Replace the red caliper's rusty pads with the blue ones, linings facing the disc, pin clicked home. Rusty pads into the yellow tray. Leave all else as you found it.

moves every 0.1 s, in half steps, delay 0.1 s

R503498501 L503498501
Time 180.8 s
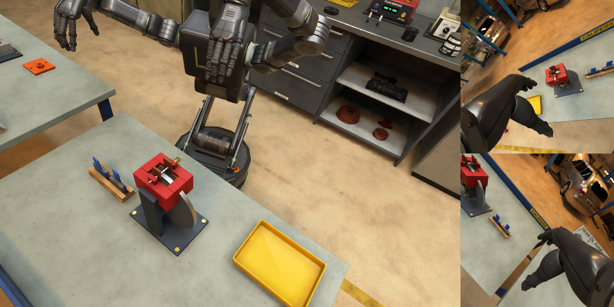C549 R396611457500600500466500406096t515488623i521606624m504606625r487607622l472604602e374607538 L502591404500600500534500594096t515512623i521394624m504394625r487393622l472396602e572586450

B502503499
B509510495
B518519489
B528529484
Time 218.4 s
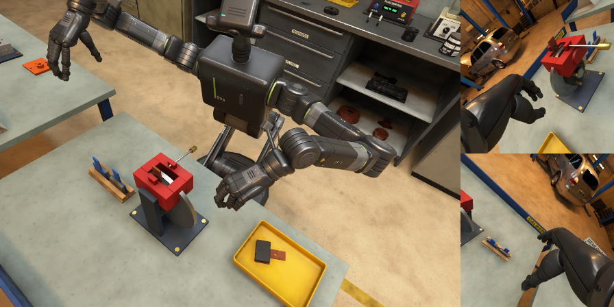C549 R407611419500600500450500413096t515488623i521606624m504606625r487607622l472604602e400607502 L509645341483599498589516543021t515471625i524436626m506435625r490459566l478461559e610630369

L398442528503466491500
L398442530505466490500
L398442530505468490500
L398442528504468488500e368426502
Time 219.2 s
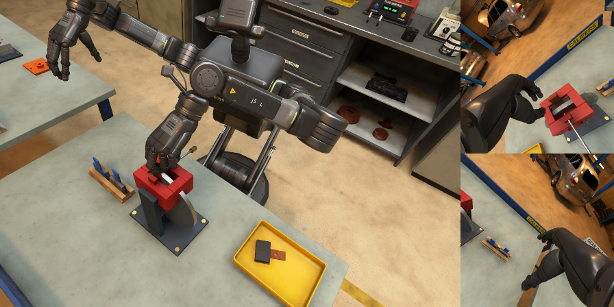C549 R407611419500600500450500413096t515488623i521606624m504606625r487607622l472604602e400607502 L470626352499600499564501577021t515471625i524436626m506435625r490459566l478461559e562604368

L477530506501492497500
L494524500
L503516501
L504508501500500500500
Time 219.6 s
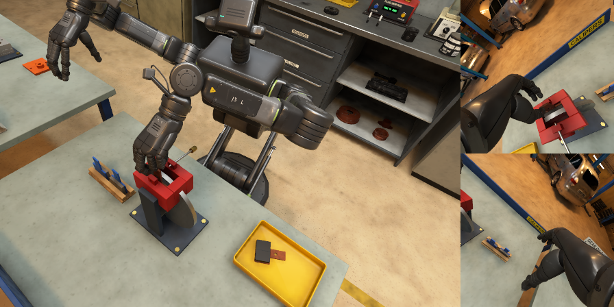C549 R407611419500600500450500413096t515488623i521606624m504606625r487607622l472604602e400607502 L467631352500600500561500579021t515471625i524436626m506435625r490459566l478461559e558606368

hold
hold
hold
hold
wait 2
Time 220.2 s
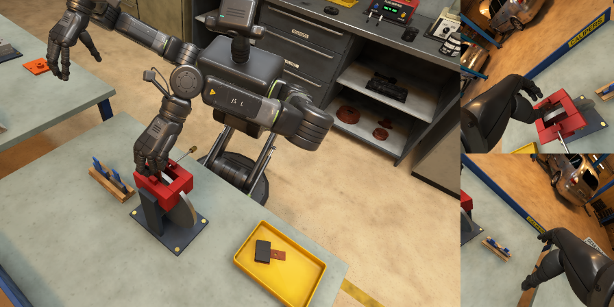C549 R407611419500600500450500413096t515488623i521606624m504606625r487607622l472604602e400607502 L467632352500600500561500579021t515471625i524436626m506435625r490459566l478461559e558606368

L506498500
hold
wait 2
L505512503
L505524503
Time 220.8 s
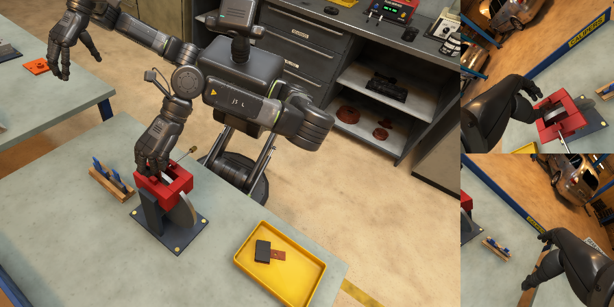C549 R407611419500600500450500413096t515488623i521606624m504606625r487607622l472604602e400607502 L467632352500600500561500579021t515471625i524436626m506435625r490459566l478461559e559606368

L504528501
L504522501
L504512501
hold
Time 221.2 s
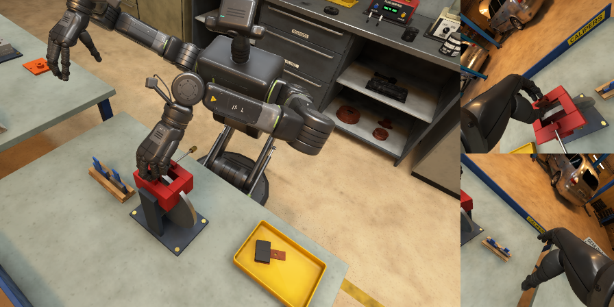C549 R407611419500600500450500413096t515488623i521606624m504606625r487607622l472604602e400607502 L467637352501600500561500579021t515471625i524436626m506435625r490459566l478461559e560609366

hold
hold
Lt500494500i500506500m500504501
hold
Lt500494500i500506500m500505500
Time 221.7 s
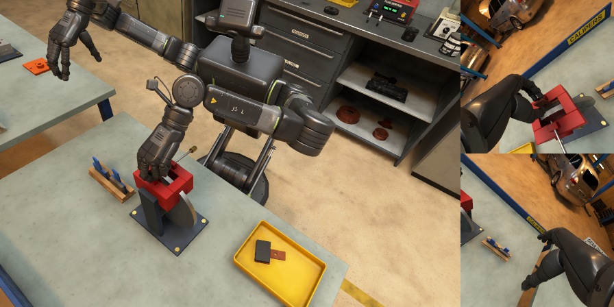C549 R407611419500600500450500413096t515488623i521606624m504606625r487607622l472604602e400607502 L468638352500600500561500579014t515467625i524440626m506437626r490459566l478461559e560609366

Lt500494500i500506500m500506500
Lt500494500i500506500m500506500
Lt500494500i500506500m500506500
Lt500497499i499502499m500506499
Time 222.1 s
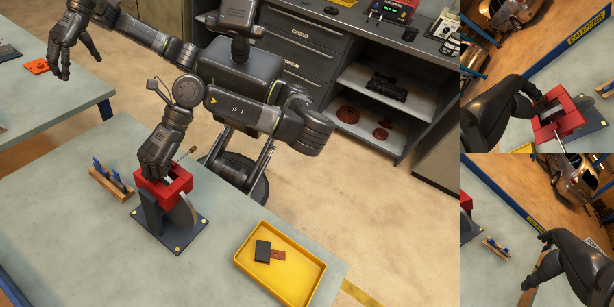C549 R407611419500600500450500413096t515488623i521606624m504606625r487607622l472604602e400607502 L468638352500600500561500579003t515462625i525445626m506444626r490459566l478461559e560609366

Lt501488496i498507497m500505497
Lt504467484i495517492m499514492r500500498l501500498
Lt507452469i494525487m498521486r500500497
Lt509449462i494528484m497524483l501499497
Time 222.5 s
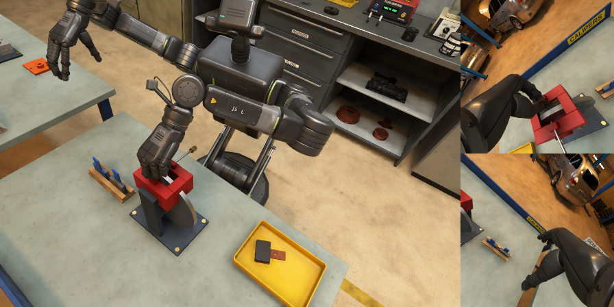C549 R407611419500600500450500413096t515488623i521606624m504606625r487607622l472604602e400607502 L467638352501600500561500579000t515459624i521446626m507446625r490459564l479461558e560609366

Lt509450464i495529484r500500497
Li494528484r500500497l501500497
Ll500500498
Lr500500497l500500498
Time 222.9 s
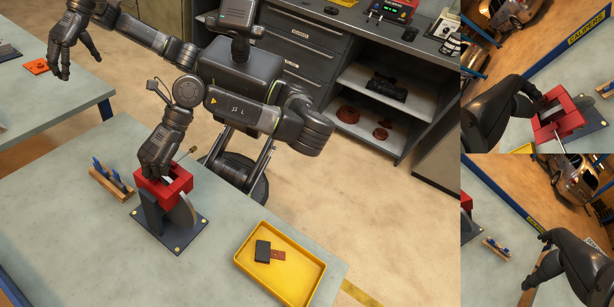C549 R407611419500600500450500413096t515488623i521606624m504606625r487607622l472604602e400607502 L468638352500600500561500579000t515459624i524446626m507446625r490460561l479460555e560609366

L503494501l500500498
L503476501
L503452501r500499497l500499498
L503430503e489464518
L505420503
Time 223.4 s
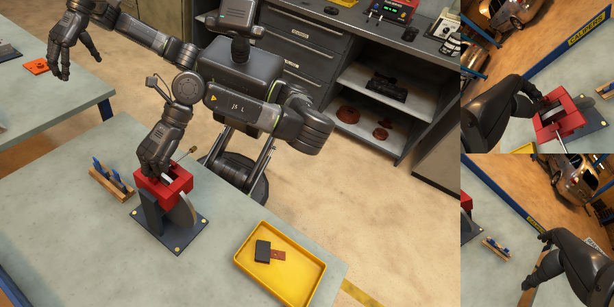C549 R407611419500600500450500413096t515488623i521606624m504606625r487607622l472604602e400607502 L467632352500600500561500579000t515459624i524446626m507446625r491459558l479460552e559606368

L504410501
L509406497r499499499l500499499
L536410488499510504500
L569426479496518508500
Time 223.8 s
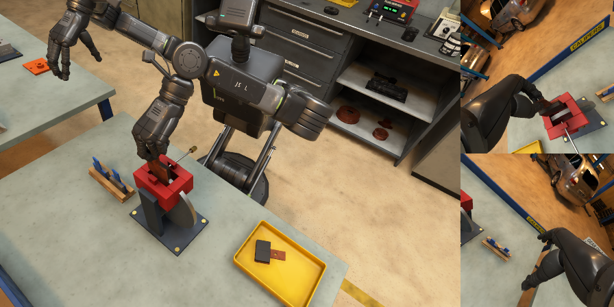C549 R407611419500600500450500413096t515488623i521606624m504606625r487607622l472604602e400607502 L468615352500600500562500579000t515459624i524446626m507446625r490458557l478459551e557599372

L599450467495526510500e596512483
L612472463496530512500e607528479
L614492462496534512500e611544480
L612508463496534512500e608558483
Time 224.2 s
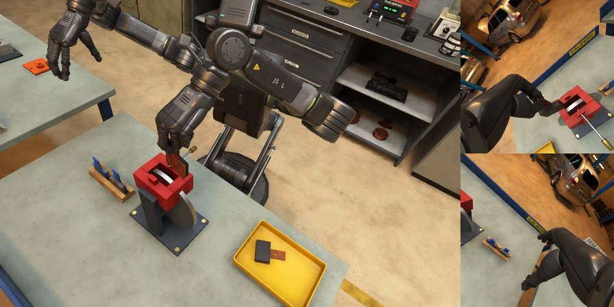C549 R408611419500600500450500413096t515488623i521606624m504606625r487607622l472604602e400607502 L487607345493600498575507566000t515459624i524446626m507446625r490458556l478458551e578604368

L606528463495532510500e606568490
L602544466497530509500e602572498
L595560468497528509500
L589566470497526509500
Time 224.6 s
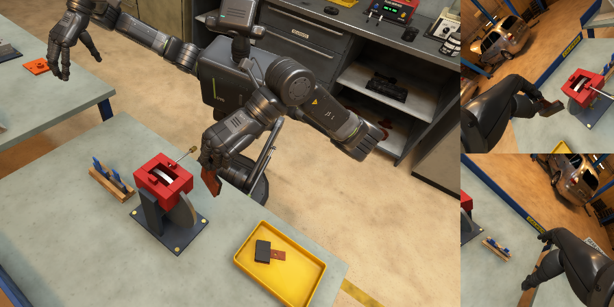C549 R407611419500600500450500413096t515488623i521606624m504606625r487607622l472604602e400607502 L507614338485599497587515548000t515459624i524446626m507446625r490458556l478458551e599618367

L585572472497524509500
L585572472497524509500
L585572472497524509500
L583572472496526508500e565548535
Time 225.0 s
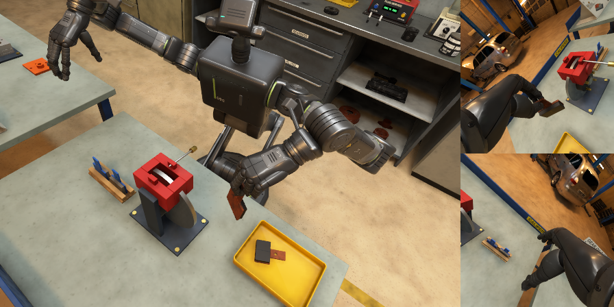C549 R408611419500600500450500413096t515488623i521606624m504606625r487607622l472604602e400607502 L524629332478598497592522532000t515459624i524446626m507446625r490458556l478458551e614631372

L583572472496526508500e556538536
L583572472497526509500e547530533
L585574470497524509500
L585574470496524508500
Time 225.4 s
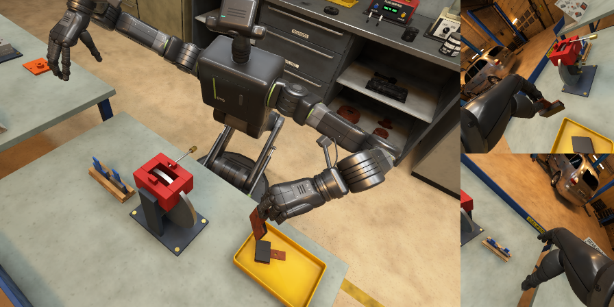C549 R408611419500600500450500413096t515488623i521606624m504606625r487607622l472604602e400607502 L540644326472596500595528515000t515459624i524446626m507446625r490458556l478458551e625638379

L585572470496526508500
L583570472496526508500
L578566474496524508500
L571562479496522508500
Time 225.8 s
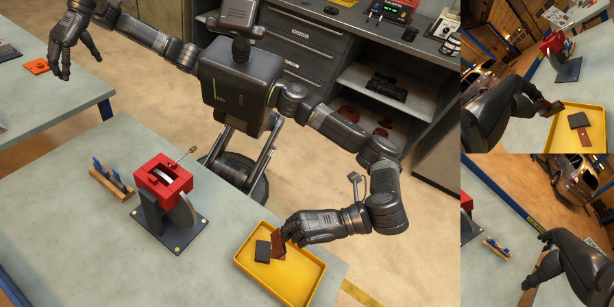C549 R408611419500600500450500413096t515488623i521606624m504606625r487607622l472604602e400607502 L556659320466594503594534499000t515459624i524446626m507446625r490458556l478458551e627642381

L556548484497518505500
L538532487497512503500
L519512494
hold
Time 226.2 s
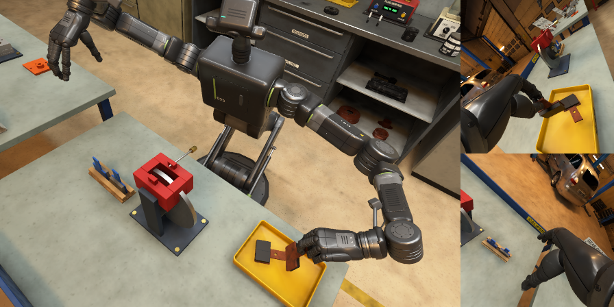C549 R408611418500600500450500413096t515488623i521606624m504606625r487607622l472604602e400607502 L567668316463593505592537488000t515459624i524446626m507446625r490458556l478458551e626645380

hold
L499496504
hold
L501506502501500502500
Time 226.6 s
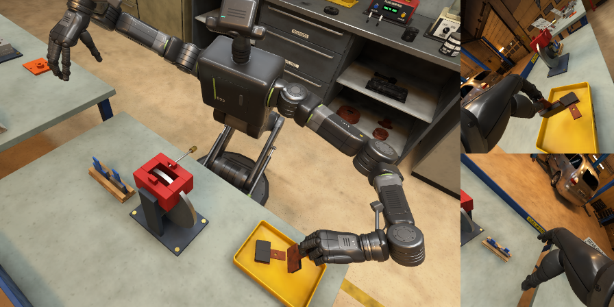C549 R408611419500600500450500413096t515488623i521606624m504606625r487607622l472604602e400607502 L567668316463593505592537488000t515459624i524446626m507446625r490458556l478458551e626644380

L501522502502500506500
L503544501501500510500
L503558501501500515500
L503560501501500515500
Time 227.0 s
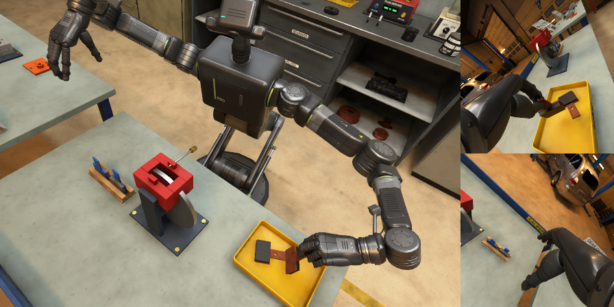C549 R408611419500600500450500413096t515488623i521606624m504606625r487607622l472604602e400607502 L567675316459591505590541488000t515459624i524446626m507446625r490458556l478458551e626647381

L503554501502500512500
L501542502501500510500e494510496
L501528502501500508500
L501514502
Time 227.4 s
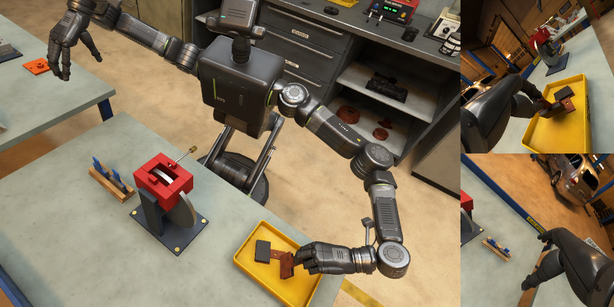C549 R408611418500600500450500413096t515488623i521606624m504606625r487607622l472604602e400607502 L567685316452587506586549489000t515459624i524446626m507446625r490458556l478458551e626650381

hold
hold
hold
hold
